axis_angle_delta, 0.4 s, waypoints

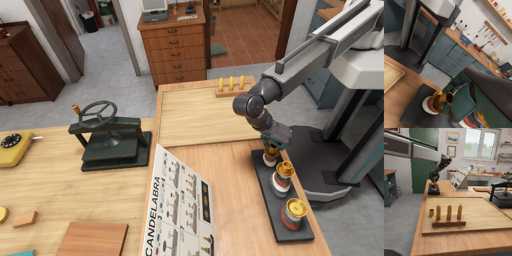R 416 487 923, 0 0 -100, -100 -5 0, 19, tips 15 29 121, 23 61 122, 6 65 123, -8 29 64, -17 31 56. Base. Camera 579 987 1532, 17 -67 -72, -98 -15 -9

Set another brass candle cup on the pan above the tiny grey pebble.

position: -0.3 0.0 -0.1; rotation: 0.02 0.00 -1.00 16.1; gripper: 0.4; thumb: 0.3 2.6 -1.0; index: -0.2 -1.1 -0.3; middle: 0.0 -1.4 -0.5; ring: 0.0 0.0 -0.1; little: 0.1 0.0 0.1
base: 0.0 0.0 0.0
